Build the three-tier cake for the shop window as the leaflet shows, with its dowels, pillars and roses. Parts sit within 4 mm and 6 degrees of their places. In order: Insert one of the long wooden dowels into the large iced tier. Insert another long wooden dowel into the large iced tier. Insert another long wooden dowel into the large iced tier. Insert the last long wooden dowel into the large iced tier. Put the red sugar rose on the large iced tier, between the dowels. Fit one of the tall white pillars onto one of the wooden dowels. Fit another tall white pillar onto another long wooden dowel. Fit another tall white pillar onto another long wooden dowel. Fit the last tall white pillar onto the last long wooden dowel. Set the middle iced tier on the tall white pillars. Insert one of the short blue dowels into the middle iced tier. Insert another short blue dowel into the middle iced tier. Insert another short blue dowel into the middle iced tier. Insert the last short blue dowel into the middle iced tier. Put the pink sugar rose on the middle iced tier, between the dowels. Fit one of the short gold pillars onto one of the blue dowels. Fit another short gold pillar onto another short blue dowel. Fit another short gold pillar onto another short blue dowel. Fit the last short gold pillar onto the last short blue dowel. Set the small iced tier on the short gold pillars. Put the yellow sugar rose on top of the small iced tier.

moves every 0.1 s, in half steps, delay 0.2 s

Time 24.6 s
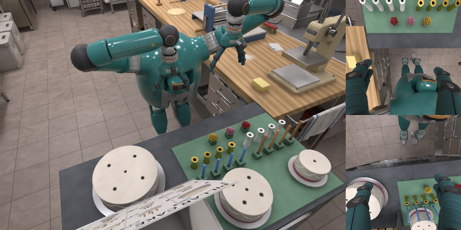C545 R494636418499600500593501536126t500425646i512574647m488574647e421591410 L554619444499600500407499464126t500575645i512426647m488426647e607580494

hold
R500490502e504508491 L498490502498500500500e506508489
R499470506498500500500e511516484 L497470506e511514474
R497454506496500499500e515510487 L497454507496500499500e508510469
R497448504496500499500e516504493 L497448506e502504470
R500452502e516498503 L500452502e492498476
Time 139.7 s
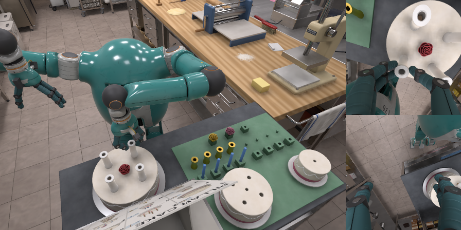C545 R377623388499600500600501508126t500425646i512574647m488574647e314591418 L458649363501600506422504438024t500521645i512479646m488479646e527599383

L576478526500504500500t500525500i500475500m500475500
L596488529500506500500t500527500i500473500m500473500
L604494526498506499500t500527500i500473500m500473500e589498559
L606498521500506500500t500528500i500477501m500473500e584500566
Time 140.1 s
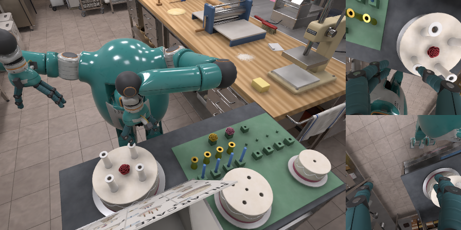C545 R377623387500600500600500508126t500425646i512574647m488574647e314591418 L474642368501600505420503440078t500548646i512453647m488453647e542596392

L606502514500506500500t500518500
L607508506500506500500i500490499
L607512495501508498500t500502499
L607514486499508497500
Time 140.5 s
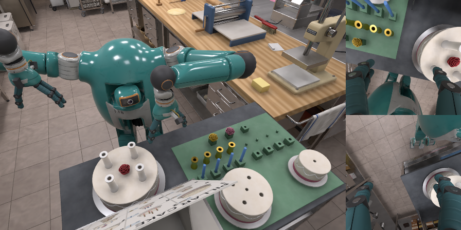C545 R377623388500600500600500508126t500425646i512574647m488574647e314591418 L497642371500600504418502444126t500574646i512429647m488426647e560597407

L604514477498506499500
L601516467498506499500
L598518455498508499500
L593518449498508499500
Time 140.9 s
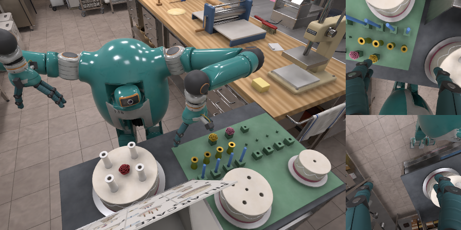C545 R377623388499600500600500508126t500425646i512574647m488574647e314591418 L520646366500600503415502448126t500575645i512427647m488426647e569601419

L588518440498508499500e504510501
L582520434498508499500e495508485
L576522427499506497500
L572522421499506497500
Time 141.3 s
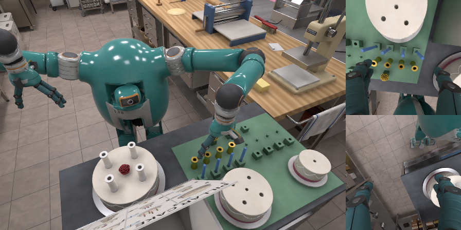C545 R377623388499600500600501508126t500425646i512574647m488574647e314591418 L540650353500600502412501453126t500575645i512427647m488426647e570603420

L565524418496506499500
L558530420496506499500
L544540433
L528548451498504499500
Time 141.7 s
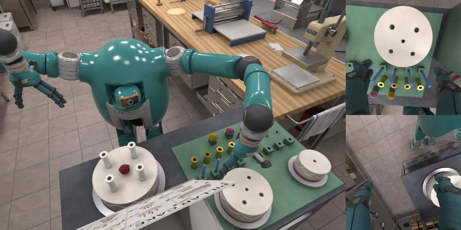C545 R377623388499600500600501508126t500425646i512574647m488574647e314591418 L555655336500600501410500457126t500575645i512427647m488426647e565608409

L516548470
L506542485
L500524494
hold
